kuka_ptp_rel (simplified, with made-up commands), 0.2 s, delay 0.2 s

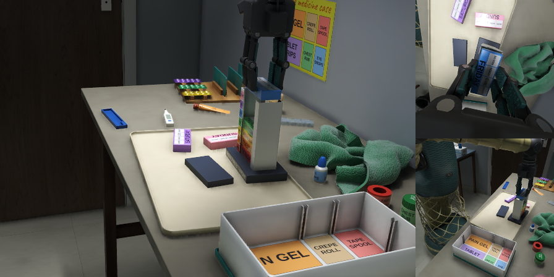R joints 122 15 62 85 -57 -77 -39, 787 62 190, 0 0 -100, 99 13 0, 39. Torso joints 489. Camera 555 -831 419, 14 92 -36, 99 -13 5

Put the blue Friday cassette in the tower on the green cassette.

PTP_REL {A1 -1.03, A2 0.05, A3 -0.25, A4 0.52, A5 -1.00, A6 0.98, A7 0.52}
GRIP(36.7)
